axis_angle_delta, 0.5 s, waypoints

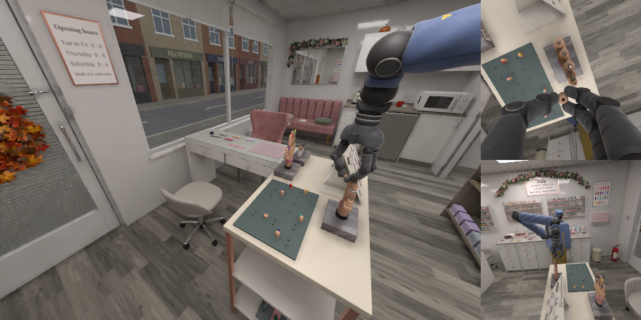R 703 -159 1110, 0 1 -100, -64 -77 -1, 6, tips 0 -15 177, 15 15 178, -15 13 178. Camera 142 26 1413, 83 30 -47, 34 -94 0

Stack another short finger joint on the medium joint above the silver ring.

position: 1.6 -3.8 3.4; rotation: -0.54 0.07 -0.84 0.8; gripper: 0.0; thumb: 0.0 0.4 -0.1; index: 0.0 -0.2 -0.1; middle: 0.0 -0.3 -0.1
